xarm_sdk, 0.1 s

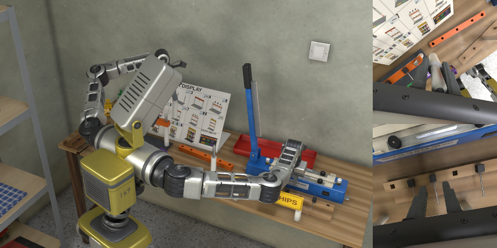R 574 -376 117, 25 7 -97, 26 -97 0, 29. L 522 232 315, 21 -15 -97, -57 -82 0, 23. Base. Camera -756 -969 1294, 63 56 -54, 66 -75 0
right.set_servo_cartesian([573.8, -375.6, 117.4, 180.0, -14.9, 15.0])
right.set_gripper_position(223)
left.set_servo_cartesian([522.1, 231.7, 315.1, 179.9, -14.6, -35.1])
left.set_gripper_position(178)
base.move(0.0, 0.0, 0.0)

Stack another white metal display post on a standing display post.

right.set_servo_cartesian([573.7, -375.6, 117.2, 180.0, -14.9, 15.0])
left.set_servo_cartesian([530.8, 254.9, 330.1, 179.9, -14.6, -31.6])
left.set_gripper_position(0)
